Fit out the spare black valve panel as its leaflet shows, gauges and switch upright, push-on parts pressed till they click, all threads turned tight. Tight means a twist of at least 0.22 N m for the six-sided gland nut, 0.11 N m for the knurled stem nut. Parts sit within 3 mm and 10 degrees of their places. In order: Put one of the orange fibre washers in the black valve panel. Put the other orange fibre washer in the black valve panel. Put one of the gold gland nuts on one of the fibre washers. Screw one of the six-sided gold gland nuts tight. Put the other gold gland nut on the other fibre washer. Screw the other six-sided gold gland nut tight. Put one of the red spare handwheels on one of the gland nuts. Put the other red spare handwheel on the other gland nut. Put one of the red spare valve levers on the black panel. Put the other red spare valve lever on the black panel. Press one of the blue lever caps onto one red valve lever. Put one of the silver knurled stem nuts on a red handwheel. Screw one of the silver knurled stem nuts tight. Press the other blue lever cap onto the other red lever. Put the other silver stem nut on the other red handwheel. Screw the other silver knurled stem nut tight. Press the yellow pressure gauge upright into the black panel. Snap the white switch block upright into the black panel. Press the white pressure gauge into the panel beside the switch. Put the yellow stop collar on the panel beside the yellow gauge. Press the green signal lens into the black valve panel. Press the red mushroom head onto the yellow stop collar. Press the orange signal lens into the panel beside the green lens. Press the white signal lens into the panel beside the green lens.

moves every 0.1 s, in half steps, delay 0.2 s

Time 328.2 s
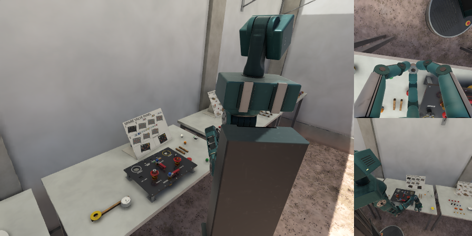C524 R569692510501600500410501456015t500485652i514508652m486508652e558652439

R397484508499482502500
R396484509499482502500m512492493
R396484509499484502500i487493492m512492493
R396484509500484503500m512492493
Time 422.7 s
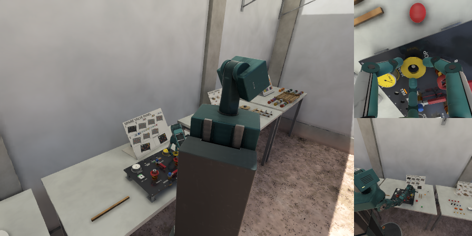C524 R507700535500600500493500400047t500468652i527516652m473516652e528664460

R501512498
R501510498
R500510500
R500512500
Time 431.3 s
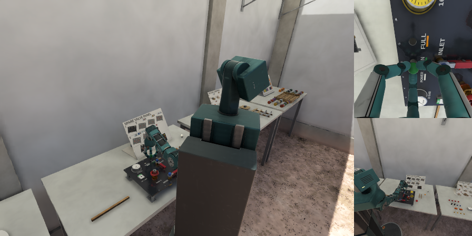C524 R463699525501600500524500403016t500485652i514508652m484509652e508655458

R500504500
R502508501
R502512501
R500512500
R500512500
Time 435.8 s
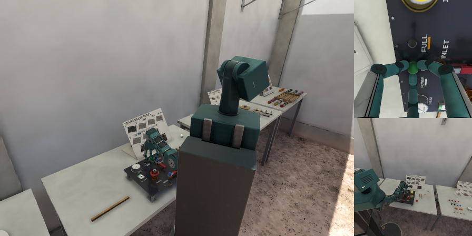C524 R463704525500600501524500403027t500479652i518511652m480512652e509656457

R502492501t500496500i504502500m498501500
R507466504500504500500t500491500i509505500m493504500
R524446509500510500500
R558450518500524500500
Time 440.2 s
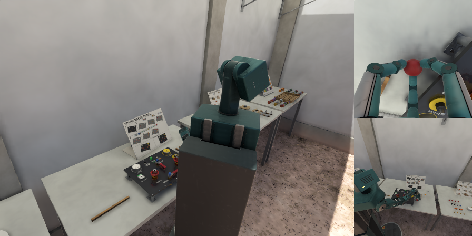C524 R531707544500600500430500429032t500476652i521512652m479512652e535659468

R443442481498468499500t500525488i471484482m531482480
R440460478498466499500t500526487i470483480m532481478
R439472480499464502500t500523488i473484483m530483481
R441482480499466502500t500519491i477487487m525485485
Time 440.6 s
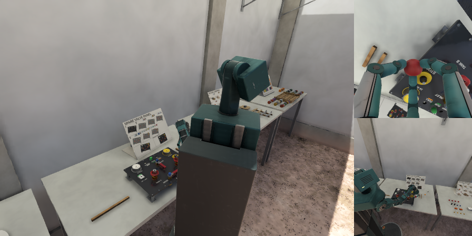C524 R520694540501600501447501415032t500476652i521512651m479512652e530659466

R446488481500468500500t500518492i479488488m524486487
R454502483500474500500
R468514489499482502500i478488488
R484514494499490502500
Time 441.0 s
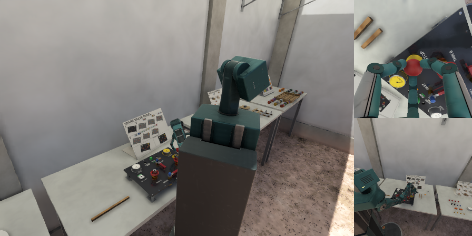C524 R510691536500600500466501406032t500476652i522512652m479512652e527660464

hold
hold
hold
R501502498
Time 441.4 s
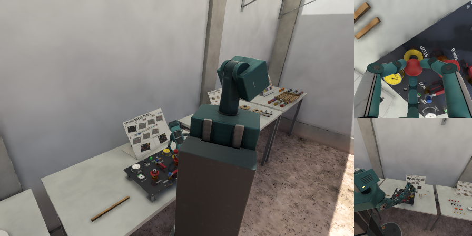C524 R507694535500600500472500404032t500476652i522512652m479512652e526661462

R500506500
R500510500
R500512500
R500512500
R500512500
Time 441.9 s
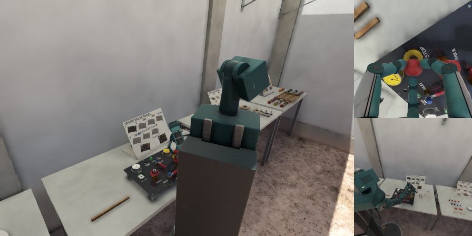C524 R507695535500600500472500404032t500476652i522512652m479512652e526662462

R500510500
R500510500
R502510501
R502512501
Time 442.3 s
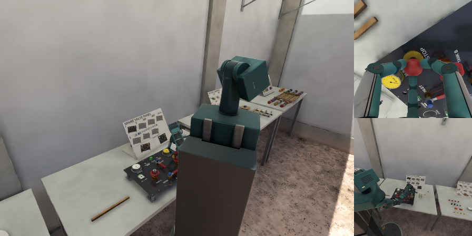C524 R507698535500600500472500404032t500476652i522512652m479512652e526663461

R500512500i477488487m525485486
R501518498t500521490i474486485m528483483
R500522500t500524488i471484482m530482480
R500526500t500526487i470483481m532481479
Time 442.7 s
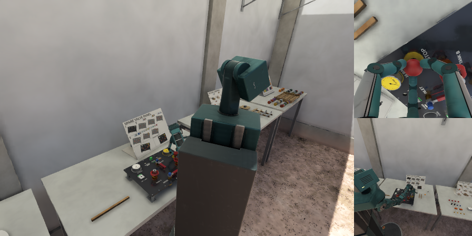C524 R507699535500600501472500404032t500476652i521512651m479512652e527663461

R500530500t500525487m532481479
R500532500
R500504503t500525487
hold
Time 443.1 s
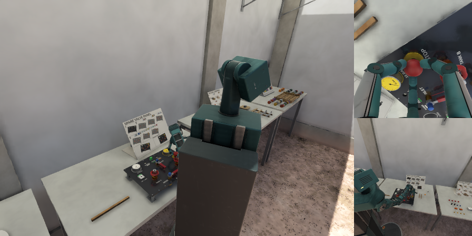C524 R507699535499600501472501404031t500476651i521512651m479512652e527663461

R499506504498500499500
hold
hold
hold
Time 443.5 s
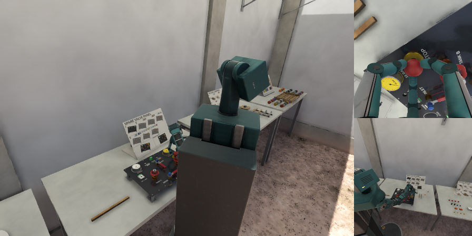C524 R507699535500600500472500404032t500476651i521512651m479512652e527663461

R500498500
R500492500
Rt500523489i472484483m530483481
R500492500t500524488i471483482m531482480
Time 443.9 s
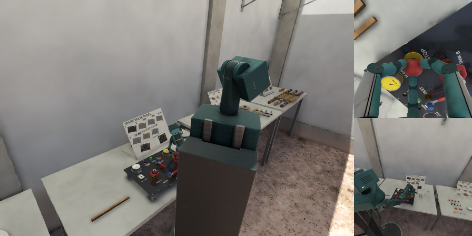C524 R507699535500600500472500404032t500476651i521512651m479512652e527663461

Rt500525487i470482480m532481478
hold
R501498498
hold
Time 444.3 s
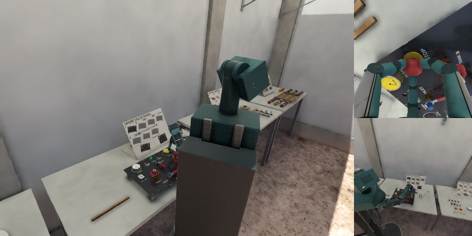C524 R507699535500600500472500404032t500476652i521512651m479512652e527663461

hold
hold
R500500500
hold
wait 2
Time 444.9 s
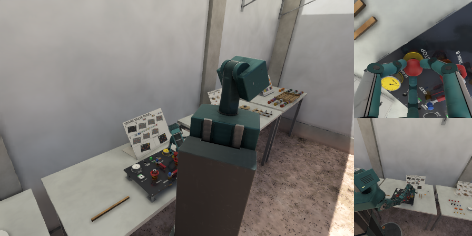C524 R507699535500600500472500404032t500476652i521512651m479512652e527663461

Rt500524488i471483482m531482480
Rt500512495i485491493m516491492
Rt500499500i499500500m501500500
Ri501500500m499500500
Rt500499500i501501500m499501500
Rt500499500i501501500m499501500
Rt500497500i502501500m498501500
R501500498t500494500i505503500m494503500
hold
Ri503502500
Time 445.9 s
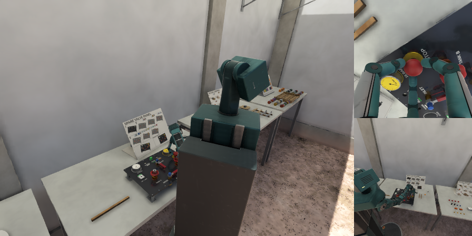C524 R507699535500600500472500404042t500471652i525515652m475514653e527663461

Rm499501500
R500484500
R499460502
R499446502
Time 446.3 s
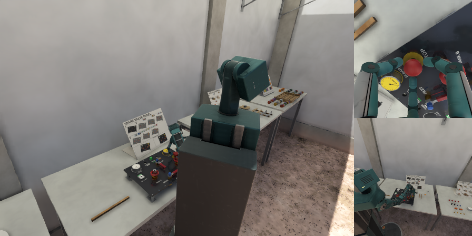C524 R507698535500600500472500404049t500468652i528516652m471516653e527663461

R500450500
R500466500
R500484500
hold
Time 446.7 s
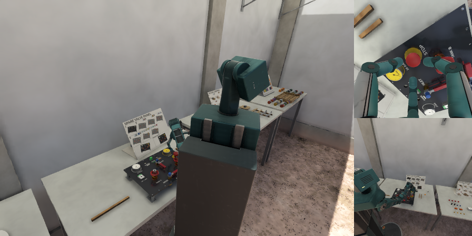C524 R507688535500600500472500404049t500468652i529516652m471516653e525660464

hold
B501500500
B506500498
B515500494
B525500490
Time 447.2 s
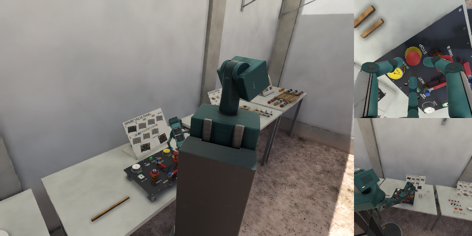C524 R507687535500600500472500404049t500468652i529516652m471516653e526660465

B535500487
B544499483
B551499480
R503502503 B558499478
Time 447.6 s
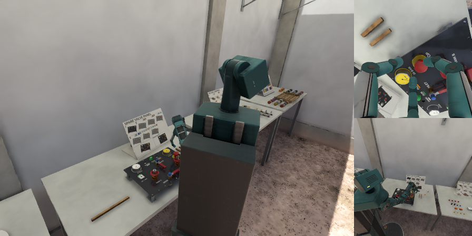C524 R516687547500600500469500405049t500468652i529516652m471516653e534660478

B564499477
R503500503 B567498474
B569498473
B570498474
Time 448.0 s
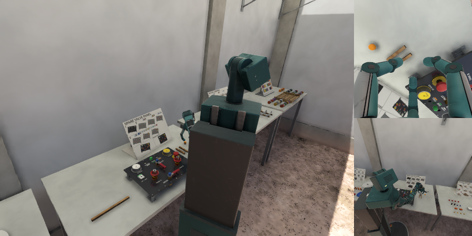C524 R536687572500600500463500407049t500468652i529516652m471516653e551660503

B570498476
B567498476
B563499477
B557499479
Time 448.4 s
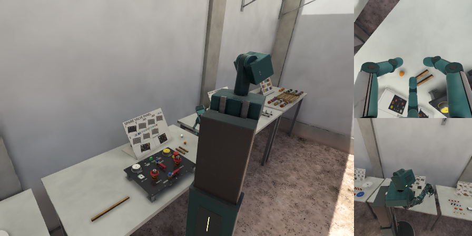C524 R563688599500600500456500410049t500468652i529516652m471516653e571659529

B551499480
B543499483
R497498497 B535499488
B525500492
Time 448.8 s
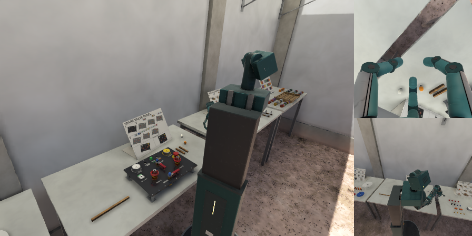C524 R586688620500600500450500413049t500468652i529516652m471516653e588659548

B515500496
B505500499
B500500507
B499500520
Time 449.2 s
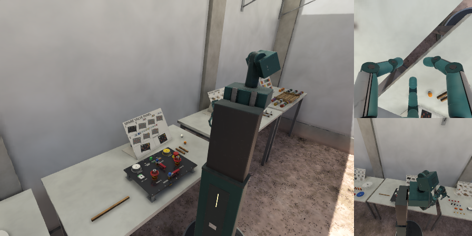C524 R594688628500600500448500414049t500468652i529516652m471516653e594659554

B500500535
R499502502 B500500547
B500500558
R496500499 B500500566
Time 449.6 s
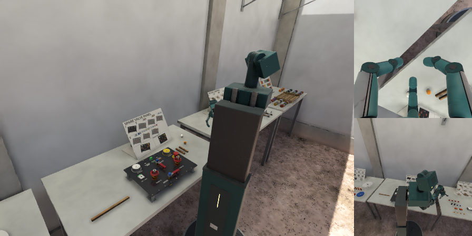C524 R586687627500600500453500412049t500468652i529516652m471516653e589659553

B500500573
B500500576
B500500577
B500500576
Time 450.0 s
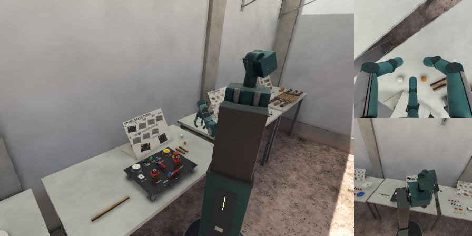C524 R552687622500600500473500404049t500468652i529516652m471516653e570659550

B500500573
B500500567
B500500558
B500500547
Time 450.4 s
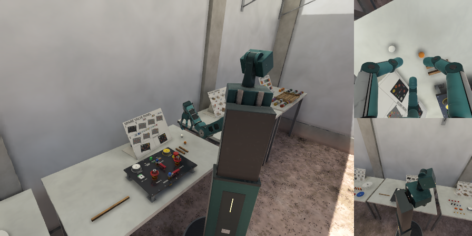C524 R521688610500600500495500400049t500468652i529516652m471516653e554659544

B500500535
R503500503 B500500522
B500500510
R503500503
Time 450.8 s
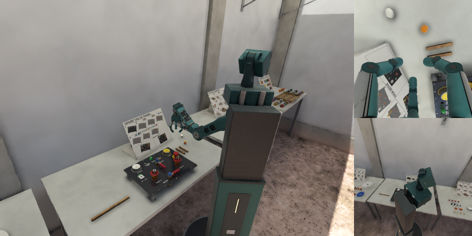C524 R504687600500600500508500400049t500468652i529516652m471516653e546659540

hold
hold
hold
hold
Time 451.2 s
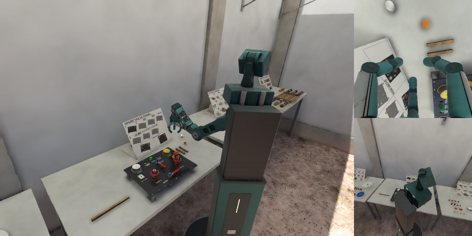C524 R503688599500600500509500400049t500468652i529516652m471516653e546659540

R523518504500508500500t500504500i496498500m504497500
R548538509500514500500
R565552513500518500500t500504500m504497500
R569554514500522500500t500501500i499500500m501499500
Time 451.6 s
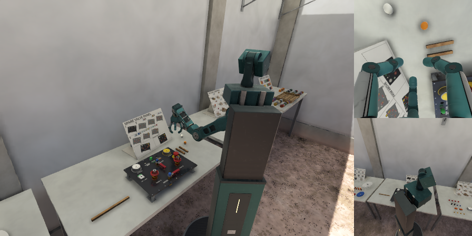C524 R508691600500600500504500400043t500471652i526515652m474515653e549662539

R568556512500522500500t500505498i493496497m508496497
R562552510500520500500t500501500i499499500m501499500
R552544510500518500500t500502499i497498499m504498498
R538530508501514498500t500507498i491495497m509495496
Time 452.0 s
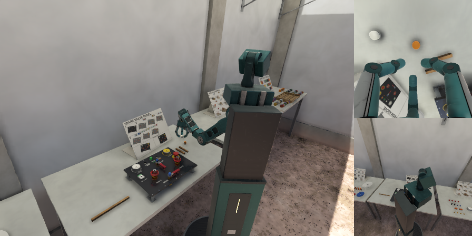C524 R521702602500600500490500400034t500474651i522513651m479512651e556667537

R520516504t500500501i500500501m501500500
R507506501t500503500i496498499m504498499
R500500500500500500500t500496502i505503503m493504503
Rt500497501
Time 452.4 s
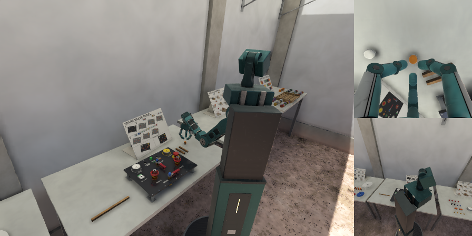C524 R527707604500600500482500402026t500477651i519511651m483510650e561670536

R500500500
hold
hold
hold
R498500499
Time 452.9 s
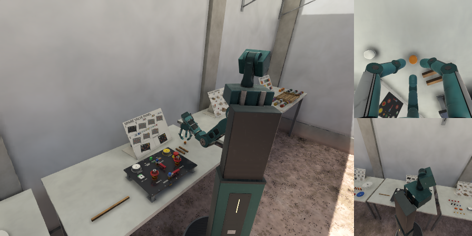C524 R527707604500600500482500402035t500474652i522513653m477513652e561670536

hold
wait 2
R500510500
R501522498
R501530498
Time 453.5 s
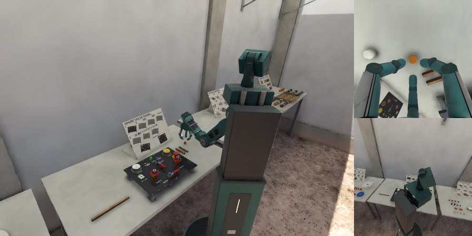C524 R527708604500600500482500402035t500474652i522513653m477513652e561671535

R500530500
R498528499
R498524499t500502500i497498500m502499500
R500516500t500505500i495497500m504498500
